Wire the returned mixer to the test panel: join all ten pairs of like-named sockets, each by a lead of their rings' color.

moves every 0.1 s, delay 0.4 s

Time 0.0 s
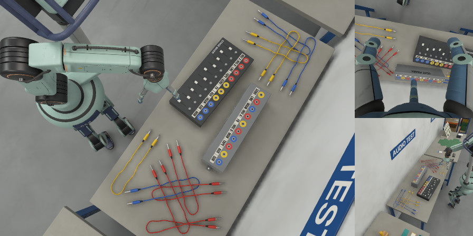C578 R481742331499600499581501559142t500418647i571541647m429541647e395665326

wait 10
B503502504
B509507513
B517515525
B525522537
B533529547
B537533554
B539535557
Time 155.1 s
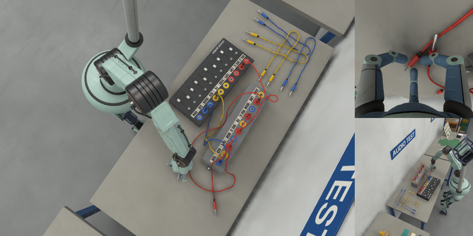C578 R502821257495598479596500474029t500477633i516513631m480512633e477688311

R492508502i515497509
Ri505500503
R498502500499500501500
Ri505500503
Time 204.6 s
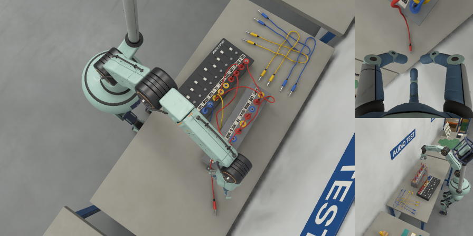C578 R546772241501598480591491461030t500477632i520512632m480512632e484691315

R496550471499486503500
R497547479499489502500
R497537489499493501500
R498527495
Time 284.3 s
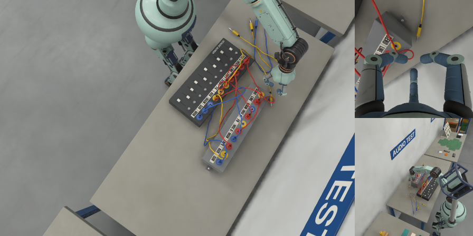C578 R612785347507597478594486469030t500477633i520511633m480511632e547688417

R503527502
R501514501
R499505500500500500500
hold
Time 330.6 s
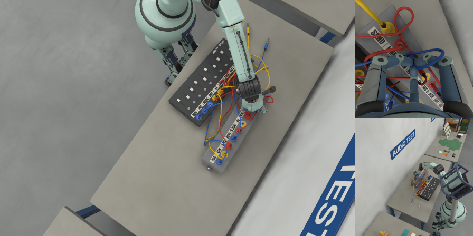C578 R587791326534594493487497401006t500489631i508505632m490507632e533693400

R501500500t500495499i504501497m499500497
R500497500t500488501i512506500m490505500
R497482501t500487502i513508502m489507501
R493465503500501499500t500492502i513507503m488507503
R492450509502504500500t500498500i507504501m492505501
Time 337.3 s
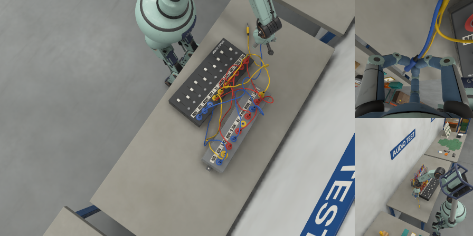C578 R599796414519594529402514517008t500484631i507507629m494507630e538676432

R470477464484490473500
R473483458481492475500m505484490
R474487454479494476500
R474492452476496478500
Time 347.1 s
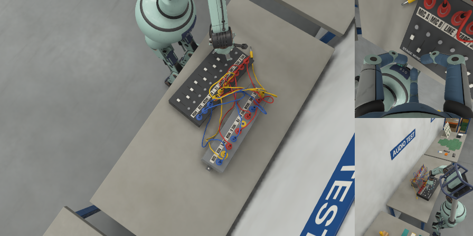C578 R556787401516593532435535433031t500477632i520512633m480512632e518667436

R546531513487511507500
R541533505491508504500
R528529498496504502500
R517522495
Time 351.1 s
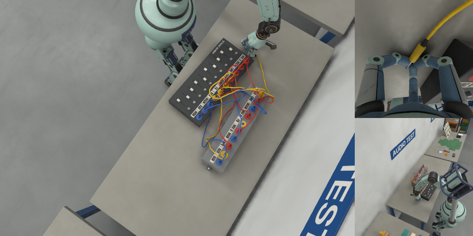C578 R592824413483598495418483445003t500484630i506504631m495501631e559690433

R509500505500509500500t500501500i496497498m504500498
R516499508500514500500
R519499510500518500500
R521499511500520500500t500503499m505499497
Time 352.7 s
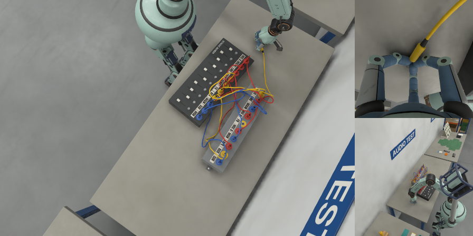C578 R607824421482598504402483490004t500484632i506504632m494502632e565695435

Rt500493502i513506501
Rt500494501i507503500
Rt500494501i502501500
Rt500495502
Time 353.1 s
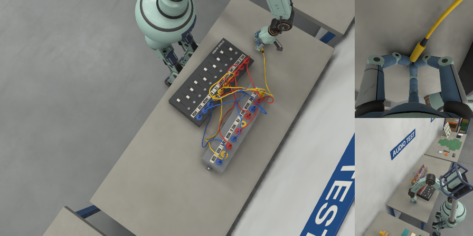C578 R607824421482598504402483490009t500483632i509506632m492504632e565695435

hold
hold
hold
Rt500497503
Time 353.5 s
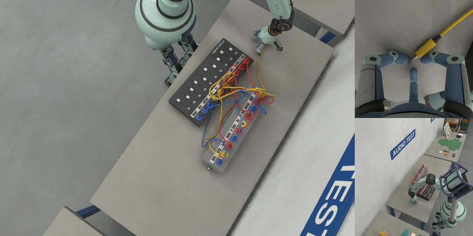C578 R607824421482598504402483490030t500478631i520511633m480511633e565695435

R500497499501500499500
R500487497505499495500
R500478494509498491500t500500501
R500472488512498490500t500502499
R501474484510498492500t500503498
R502481485505499495500
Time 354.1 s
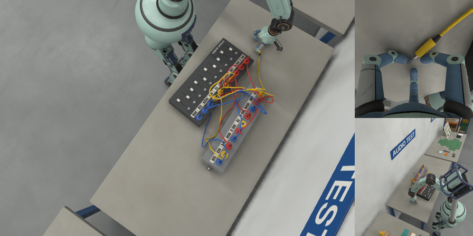C578 R607823421483598505402484490032t500475633i520511633m480511633e564694435

R502489489
R501496495
hold
R500500500
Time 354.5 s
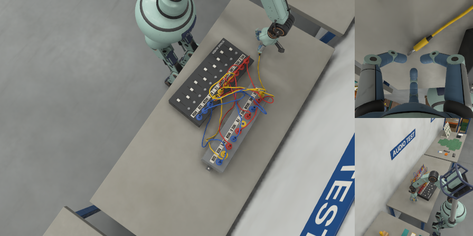C578 R607813417496598519401498486031t500476633i520511633m480511633e556688431

hold
R499502499
R496507495501500500500
R494513493
R495519493
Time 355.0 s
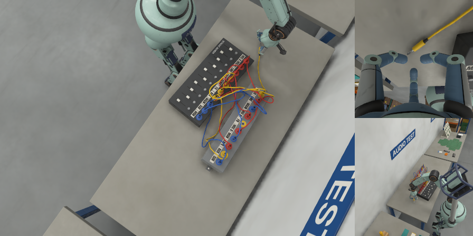C578 R608810414497598520401500486030t500477632i520511633m480511633e554687430

R496522494
R498521497
R499517499
R499514499
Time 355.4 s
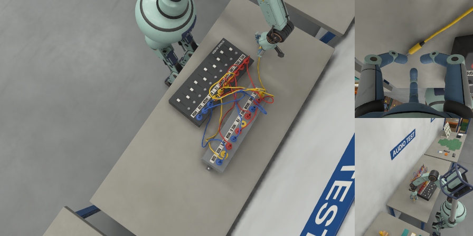C578 R606813412497598521401500486030t500477632i520511633m480511633e555689428

R500510499
hold
R500501501
R500501501
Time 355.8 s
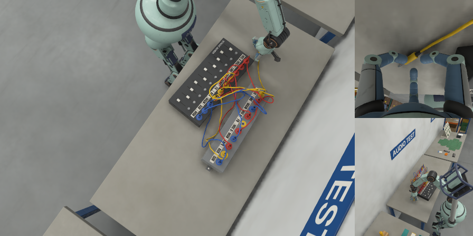C578 R605822411497598521401500486030t500477632i520511633m480511633e559693425

Ri502500501
Ri502500502
Rt500504500i497498501m505497499
R500502501t500505500
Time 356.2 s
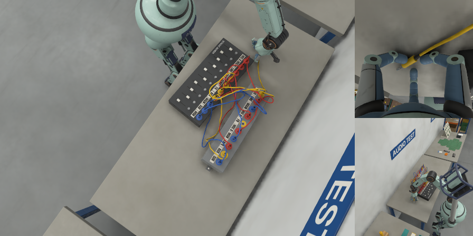C578 R605824411497598521401500486030t500477632i519511632m480511633e560695425

R500503501i497498501m505498500
R500503501t500501500i497498501m504498500
R500503501t500498500i502501501m504498500
R500503501m504497500
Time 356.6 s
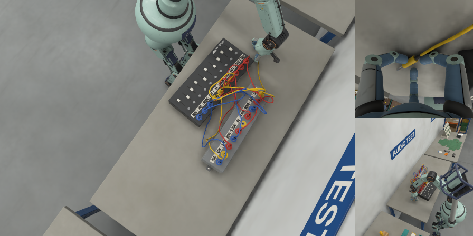C578 R605824411497598521401500486025t500479632i517510632m482510633e560695425

R500503501i503501502m504498500
Rm504498500
Rm504498500
Rm504497500
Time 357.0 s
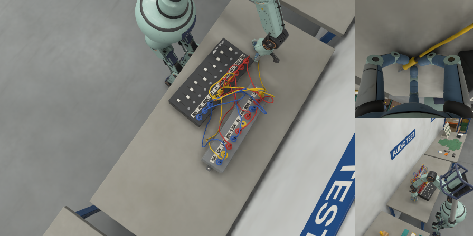C578 R605824411497598521401500486019t500480632i514509630m487507632e560695425

Rt500507497i496497499m507496495
Rt500513493i489493493m513492487
Rt500517490i483490488m517489482
Ri487492490m514488485
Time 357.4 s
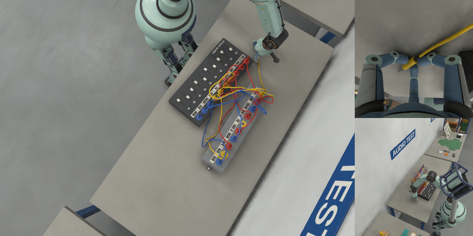C578 R605824411497598521401500486017t500479632i515509630m491505633e560695425

Rt500516491i487491491m513486486
Rt500515491
R501490500501499500500i487491490
R502474498501499499500
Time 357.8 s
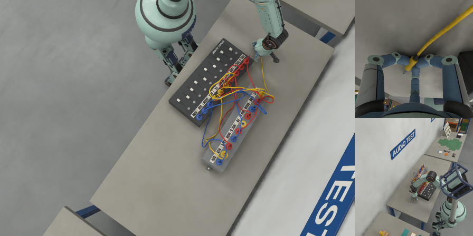C578 R605825411497598521401500486009t500483631i510507628m497506630e560695424

R504458488502498493500t500513492i490493491m510486488
R506449476504496487500t500511494i492494494m507487492
R508449464504493482500i492494493m507487491
R510453457502491479500t500512493i491493492m508486490
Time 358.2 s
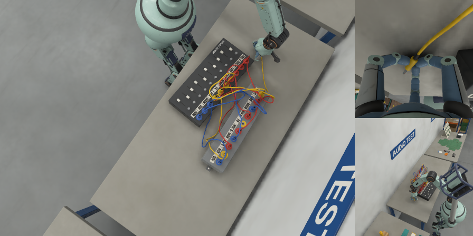C578 R606821411497598521401500485008t500483631i509507629m497506631e559695425

R510456454499490476500t500514491i489492490m510485487
R509457453496490474500t500516489i487492488m512484485
R507457452492490474500i487491488
R506457451489490474500
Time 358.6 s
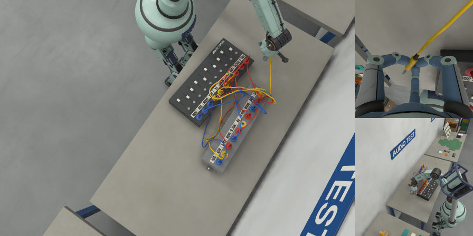C578 R610800399516595526405522478008t500483632i509507630m496506631e548685424

R503460452487490475500
R500461451485491475500
R495462448482492476500
R489466448479493477500m511483486
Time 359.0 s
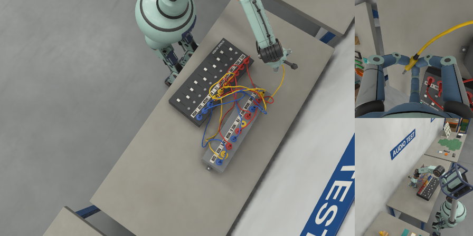C578 R615781378547585524424553462008t500483632i509507629m497506631e539682420

R483472447477495478500
R476478446475497479500
R469486447474500481500t500515490m515487483
R463496449474503483500
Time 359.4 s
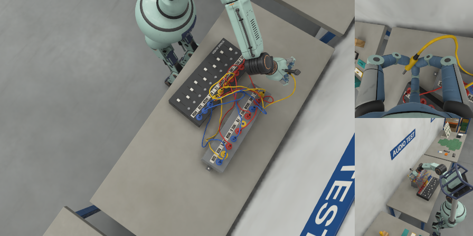C578 R615763356572567515453564439008t500483632i509507629m497506631e532681415

R458507452474506486500
R455517456475508490500
R456526463476510493500
R457534467478511496500t500514492i489492490m513488486
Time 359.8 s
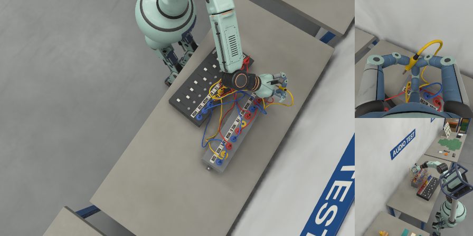C578 R604754332590544497473549417008t500483632i509507630m497506631e525683407

R466542475483509498500t500514491i488492489
R477548484489507499500t500511494i492494493m509490490
R489544493495505500500t500513493i490493492m511489489
R496535498498502501500
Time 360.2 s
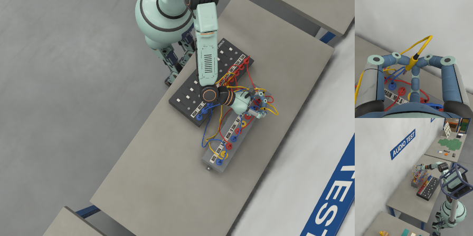C578 R585762313593525473467521408008t500483632i509506630m497506631e519689398

R499521500
Ri490493492
R500502501t500514492i489492491m513488488
Rt500516490i487491488m514487485
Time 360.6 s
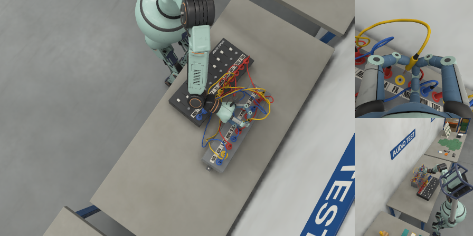C578 R577781307590520461459509409008t500483632i509507630m497507631e517700387

Rt500517489i484490486m516485482
Rt500517489
Rt500515491i487491489m513487486
Rt500513493i489493492m511488489
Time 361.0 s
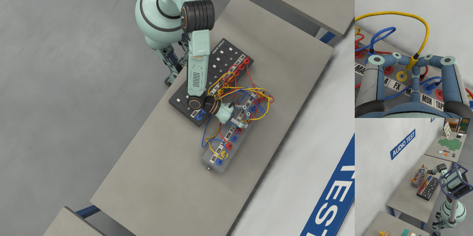C578 R576784307590520461459508409008t500483632i510507630m498507631e517704385

hold
Rt500513492i489493491
R502500500500498502500
R503501501500496504500
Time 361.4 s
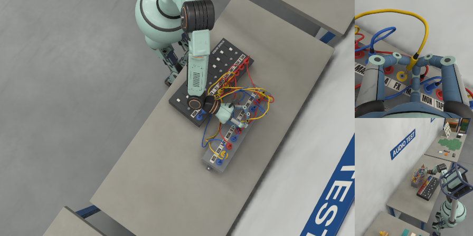C578 R576784307590520461459508409008t500484632i510507631m498507631e517704385

R504502502501495506500t500514491i488492490m512487487
R504502502501495507500t500514492i488492491m511487488
R503503501500496504500t500515491i487491489m513486486
R501505501500498501500t500514492i488492491m511487488
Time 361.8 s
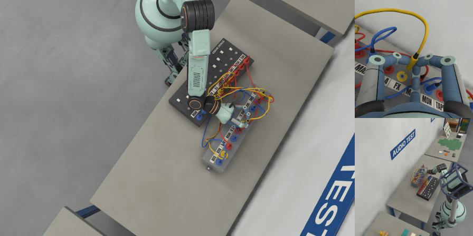C578 R577785307590522463461507408008t500484633i510507631m498507632e517703385

R500507500t500514491i487492490m512487487
R500506500i488492491m511487488
R500505500i488492490
R499506499
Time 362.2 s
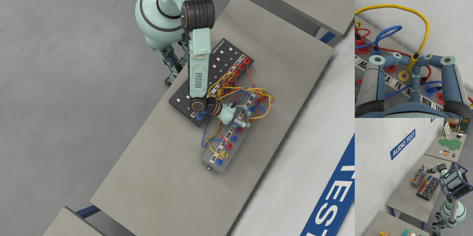C578 R578786308591529469467505406008t500484633i510507631m498507632e517703385

R499506499t500515490i486491488m513486485
R499506500t500517489i484490486m515485483
R500505500t500518487i483489484m516484481
hold
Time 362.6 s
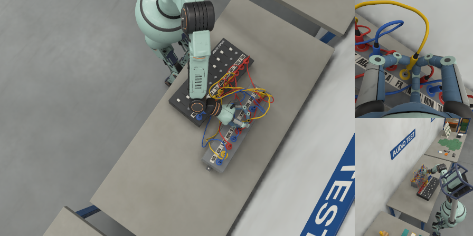C578 R578788308591529470467505406008t500484633i510507631m498507632e517704384

hold
Rt500518488
hold
R500501499501501501500t500520486i480488481m518483478
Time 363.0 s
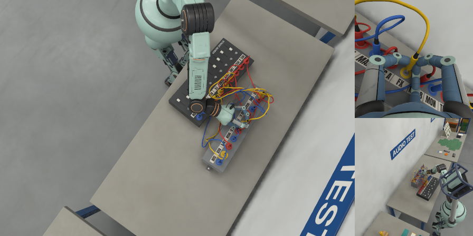C578 R578790308591529470467505406008t500484633i510507631m499507632e517706383

R500501499503500507500t500522483i478486477m520482473
R499501499505500514500t500523483i477486477m521481473
R498502499506500517500
R497503498506501517500t500521485i479487480m519482476
R497506498505501513500t500520487i480488482m517483479
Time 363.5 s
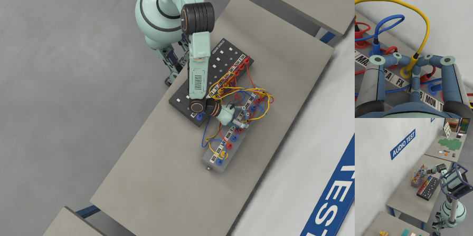C578 R577790308590531470466505406008t500484633i510507631m499507632e517705383

R497508498504500509500t500522484i478487479m519482475
R498509498502500505500t500524482i475486475m520481471
hold
hold
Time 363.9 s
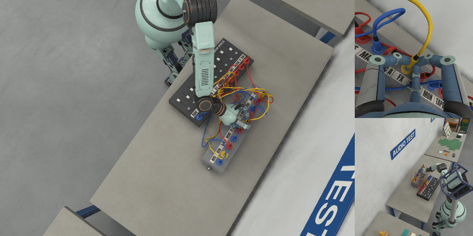C578 R577791308580553473465504406008t500484633i511506631m500507632e519700388

R499506498
hold
hold
R499502498t500522484i477487478m519483474
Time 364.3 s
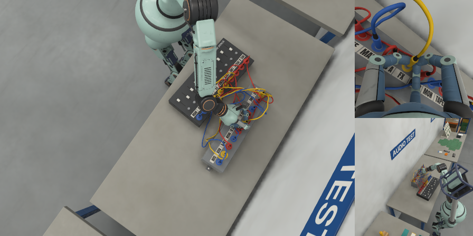C578 R576792308577558474465505406008t500484633i511506632m501507632e519699389

R499500498t500514490i485492488m508489486
R499500498500500501500t500503497i498499498m492499497
R500500499500500502500t500499499i504503501m485503500
R501500500502498507500t500499500i506503502m484503501
R502500500505495513500i506502502m486503502
R502500500506493518500i505501501m489501501
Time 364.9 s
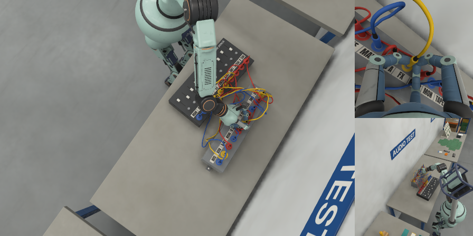C578 R576792308577558474465505406008t500484633i511506632m500507632e519699389

R502498500506492521500m493500501
R502491501505492523500
R501486501505492523500i501501501m499500501
R501487501504493520500i500501501m501500501
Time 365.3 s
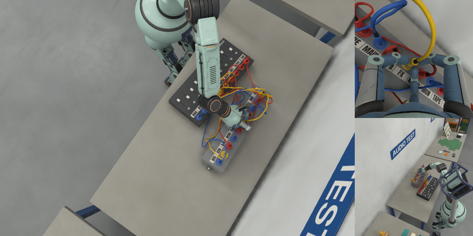C578 R576792308569570481469504405021t500482633i516509633m484510632e520698390

R500492500503495516500i499500500m504499500
R499497500501497509500i498499500m505499500
Ri498499499
hold
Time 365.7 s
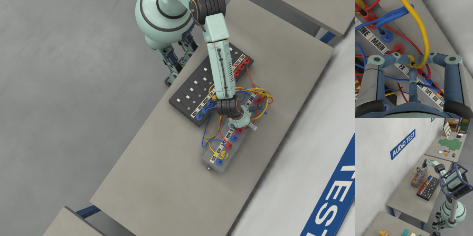C578 R576788308544590493480502402025t500482633i518510633m479510633e525700390

hold
Rt500505500i495498500m505498500
hold
Rt500505500i496498500m505498500
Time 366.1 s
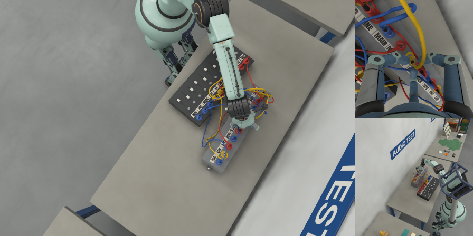C578 R575787308534594496484501401021t500482633i516509633m484509633e528702390

Rt500505500i496497500m505497500
Rt500505500i496497500m505497500
Rt500500499i495497499m501499499
Rt500502498i498499498m503498498
Rt500511492i487493490m513492489
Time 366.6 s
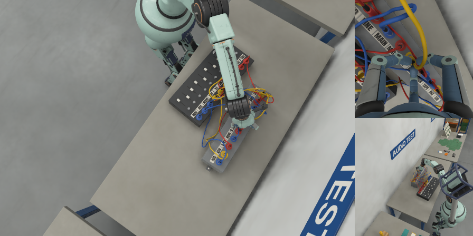C578 R575787308534594496484501401011t500487633i512507633m488507633e528702390

Rt500519486i479488479m522487479
Rt500523480i473485470m528483469
R501503499i474485471
R501508499i475485473m528483470
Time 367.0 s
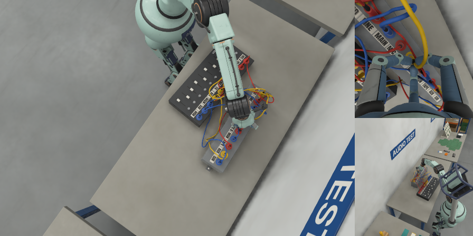C578 R575787308534594496484501401009t500487634i511506634m489506634e528702390

R501513499i476485473
R502515499
R502518499
R503519498
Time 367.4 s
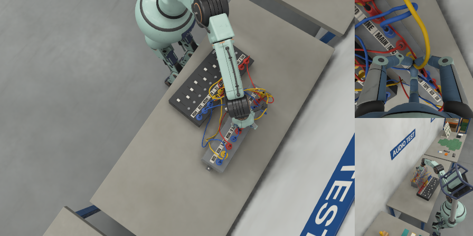C578 R575787309534594496484502401007t500488634i508506632m489507634e528702390

R503515499
hold
hold
R502517498
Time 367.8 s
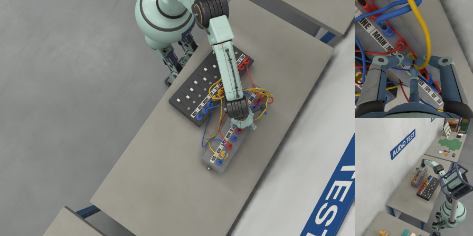C578 R575791309534594496484502401007t500488634i508506632m489507633e529703389

R503518498
hold
hold
R501509499t500520486i479486479m525485477
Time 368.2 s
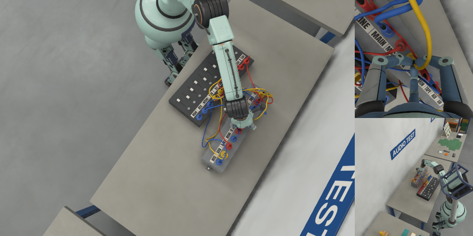C578 R575791309534594495484501401007t500488633i508506632m489507633e529703389

R501502500t500505497i494495495m509494493
R500500500t500482506i516508506m486507505
R500498500t500474507i525513508m477513507
R498488502t500474506i528515508m474515508
R495476503i523513504
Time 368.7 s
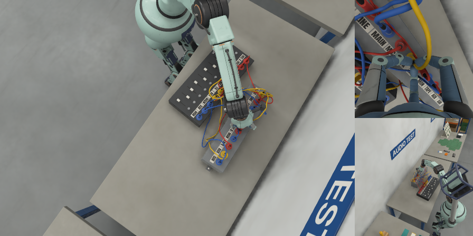C578 R575791309533594496484501401007t500488633i508506632m489507633e529703389

R492466505t500494499i515509501m493504500
R489461506t500499500i504503500m500500499
R486460507t500502501i495498500
R484462508t500502500i493496499m502499500
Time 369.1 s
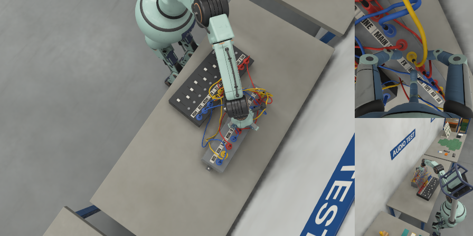C578 R574788309534594496484502401058t500463640i532518640m468518640e528702390

R482463509t500501500i494497500
R480464510i497498500
R476466511
R474469511
